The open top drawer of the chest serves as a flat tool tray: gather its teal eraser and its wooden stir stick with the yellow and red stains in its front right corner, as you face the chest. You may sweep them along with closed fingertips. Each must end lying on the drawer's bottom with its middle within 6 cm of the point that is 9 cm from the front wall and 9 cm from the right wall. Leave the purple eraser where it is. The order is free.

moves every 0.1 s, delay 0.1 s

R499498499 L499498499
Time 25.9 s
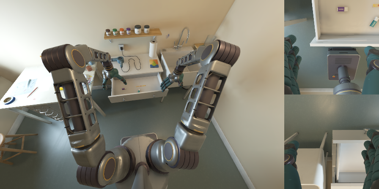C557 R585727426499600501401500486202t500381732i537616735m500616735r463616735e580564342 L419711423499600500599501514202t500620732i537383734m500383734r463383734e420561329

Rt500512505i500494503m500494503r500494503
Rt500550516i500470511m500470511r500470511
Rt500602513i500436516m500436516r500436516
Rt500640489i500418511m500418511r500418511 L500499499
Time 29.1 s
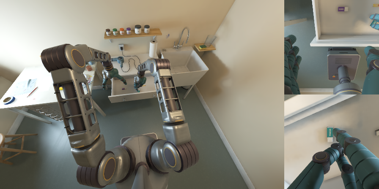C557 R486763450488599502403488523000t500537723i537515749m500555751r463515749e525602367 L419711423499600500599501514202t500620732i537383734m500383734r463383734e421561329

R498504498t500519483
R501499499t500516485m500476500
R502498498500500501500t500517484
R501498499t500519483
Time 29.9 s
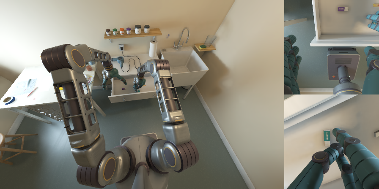C557 R484767449486599503404486525000t500536723i537515749m500555752r463515749e525604368 L419711423499600499599501514202t500620732i537383734m500383734r463383734e421561329

R499503498501504502500t500518485m500476498
R499503498501503502500t500519484
R499503497500503502500t500522480m500477499
R498504497500503501500t500516485
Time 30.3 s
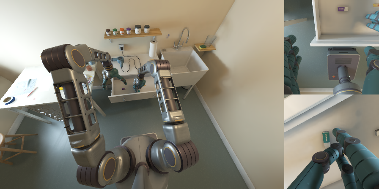C557 R483769449484599505406484530000t500537723i537515749m500555751r463515749e525605368 L419711423499600499599501514202t500620732i537383734m500383734r463383734e421561329

R498504498501503501500t500518484m500476500
R498503498t500515486
R500503500500501501500t500519483
R500503501t500520483m500477499
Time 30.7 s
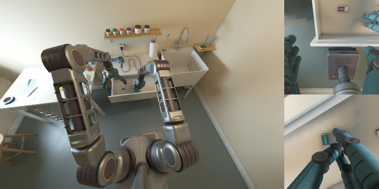C557 R482771449483598506407482533000t500535723i537515749m500556752r463515749e525606368 L419711423499600499599501514202t500620732i537383734m500383734r463383734e421561329

R501504501t500517486m500478499
R501498499t500519485m500477498r500502500
R501498498t500520484m500478498
Rt500523481m500476497r500501500
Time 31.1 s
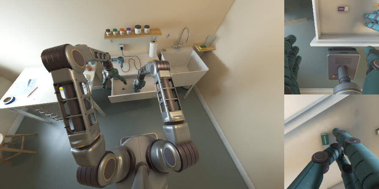C557 R482771449483598506408482533000t500536723i537515749m500555752r463515749e526607368 L419711423499600499599501514202t500620732i537383734m500383734r463383734e421561329

Rt500516487m500476498
Rt500518484m500475499r500499500
hold
R502499498t500514487m500473499
R510499496500501500500t500518484m500474500
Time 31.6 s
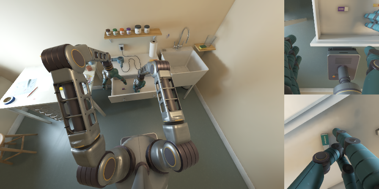C557 R482772449483598506408482533000t500538722i537515749m500556751r463515749e526607368 L419711423499600499599501514202t500620732i537383734m500383734r463383734e421561329

R521500494500503499500t500521480m500475500
R535500495500505499500t500517485m500475499r500498499
R545500497499506499500t500518484i500501500m500475499
R553500503499506499500t500516487i500501500m500476499
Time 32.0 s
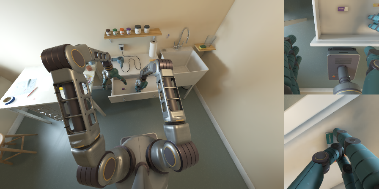C557 R492772448484598507409482538000t500537723i537517750m500557752r463514748e530604368 L419711423499600499599501514202t500620732i537383734m500383734r463383734e421561329

R555500508499506499500t500517486m500476498r500501500
R556500512499506498500t500519485i500497499m500475498
R556500514499507498500t500522482m500475497
R556500515499507498500t500515487i500496499m500475498
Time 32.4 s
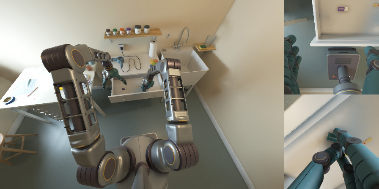C557 R513772451485599507412484545000t500538722i537517749m500556751r463516749e541603369 L419711423499600499599501514202t500620732i537383734m500383734r463383734e421561329

R556500515499507498500t500516486i500497499m500474499r500498500
R556500512499508498500t500513488m500472499r500497500
R556500507499508498500t500516485i500501500
R554501498499508498500t500514487m500474500r500495499e518508501
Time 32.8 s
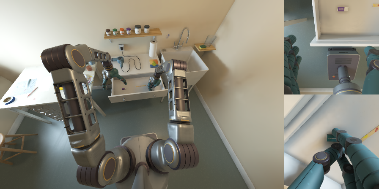C557 R536771457488599508417485554000t500538722i537513748m500556751r463518750e552606369 L419711423499600500599501514202t500620732i537383734m500383734r463383734e421561329

R548501492499507498500t500518484m500475500e515503499
R537501487499506499500m500475499r500494499
R526501487498504499500t500515487m500476499r500494499
R514501491t500519484r500494499
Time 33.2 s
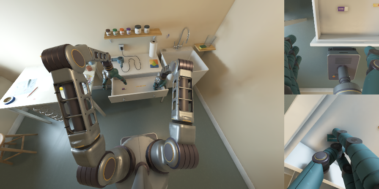C557 R553772454489599509422486561000t500537723i537514748m500557752r463518750e561605368 L419711423499600499599501514202t500620732i537383734m500383734r463383734e421561329

Rt500522481m500475498r500497499
Rt500517486r500498499
R500501497499501499500t500518486m500474497
Rt500515488r500493498
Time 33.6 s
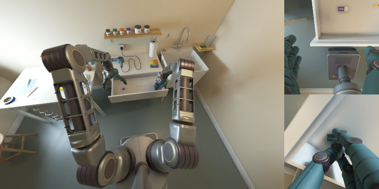C557 R555772453489599508422486562000t500538722i537514748m500556751r463518750e563604367 L419711423499600499599501514202t500620732i537383734m500383734r463383734e421561329

R501501498t500517486m500474498r500491497
R500499499t500514488m500472498r500492498
R493493501t500516486m500474499
R484485504500499500500m500472499r500497499
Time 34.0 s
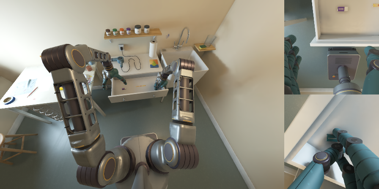C557 R555772453489599508423487562000t500539721i537515748m500556751r463510747e562604367 L419711423499600499599501514202t500620732i537383734m500383734r463383734e421561329

R469480511501498501500m500474500r500502501
R458482515501498501500t500516485m500473499r500505502
R449488517501498501500t500516485m500474499
R446493518501498501500t500517486r500502500
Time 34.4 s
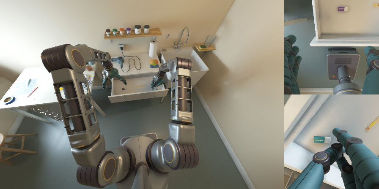C557 R541765458488599508422485560000t500538722i537515748m500557752r463513749e557602368 L419711423499600500599501514202t500620732i537383734m500383734r463383734e421561329

R445496518501498502500t500514488r500501500
R446498519502498502500t500517486m500474498
R446500519502498502500t500515488
R446501519503498502500t500517487
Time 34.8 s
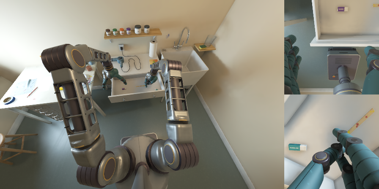C557 R519765466485599509420483558000t500538722i537515748m500556751r463515749e545607370 L419711423499600500599501514202t500620732i537383734m500383734r463383734e421561329

R445502518503498503500t500514488
R446503518503498503500t500517486m500474498
R450504517503498503500t500514488m500474499
R457505515503498502500t500514487m500474499
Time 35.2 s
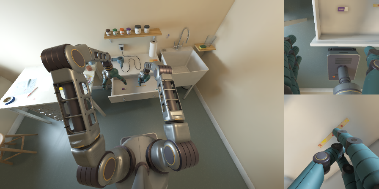C557 R496766474482598510419480555000t500539722i537515748m500556751r463515749e533619372 L419711423499600500599501514202t500620732i537383734m500383734r463383734e421561329

R467505511503498502500m500473499
R476504508m500475499
R488502504t500514488
Rt500515488
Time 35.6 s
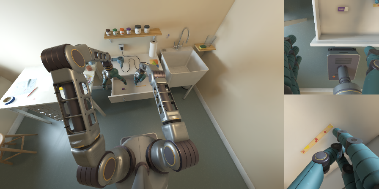C557 R483769479481598511418478553000t500538722i537515748m500556752r463515749e525631372 L419711423499600500599501514202t500620732i537383734m500383734r463383734e421561328

Rm500475498
Rt500517487
Rt500517486
Rm500474499
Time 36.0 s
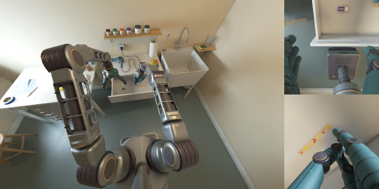C557 R483769479480597512418477553000t500539722i537515748m500556751r463515749e524631372 L419711423499600499599501514202t500620732i537383734m500383734r463383734e421561329

R501497498t500516486m500473499
R502496497
Rm500474499
hold
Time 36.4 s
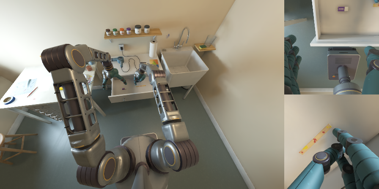C557 R483768479480597512418477553000t500539722i537515748m500557751r463515749e525630372 L419711423499600499599501514202t500620732i537383734m500383734r463383734e421561329

Rm500474498
Rt500516487
R501499500500500501500
R503503502502499503500m500473498
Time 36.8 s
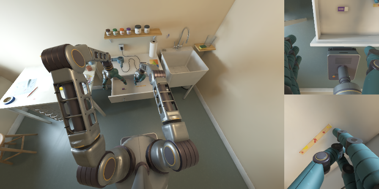C557 R483769479480597512418477553000t500539722i537515748m500556751r463515749e525630372 L419711423499600499599501514202t500620732i537383734m500383734r463383734e421561329

R506508504503498504500t500516486m500472498
R506511503503498503500m500473499
R503509500502499502500
R502504492501498501500t500516485
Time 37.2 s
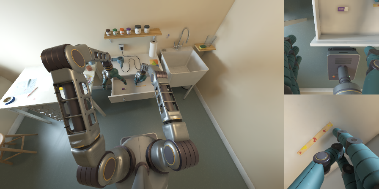C557 R485772480476596514418472550000t500539721i537515748m500557751r463515749e528632372 L419711423499600499599501514202t500620732i537383734m500383734r463383734e421561329

R505501482500496500500t500516486m500474499
R507501471499493499500t500516486i500499500e504480498
R511500463498491498500e506475497
R518500458498489497500t500516487i500496500m500474498r500498499e512477499
